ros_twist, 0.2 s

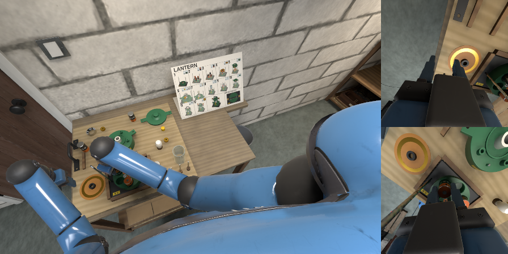R 457 185 110, 13 17 -98, 79 -62 0, 32. L 460 392 92, 8 4 -100, 9 -100 -3, 45. Base. Camera 97 -26 815, 52 -20 -83, -36 -93 0

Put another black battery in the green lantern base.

right_twist: {linear: {x: 0.001, y: 0.001, z: -0.073}, angular: {x: 0.00, y: 0.00, z: 0.00}}
right_gripper: {position: 0.027}
left_twist: {linear: {x: 0.000, y: 0.000, z: 0.000}, angular: {x: 0.00, y: 0.00, z: 0.00}}
left_gripper: {position: 0.045}
cmd_vel: {linear: {x: 0.000, y: 0.000}, angular: {z: 0.00}}
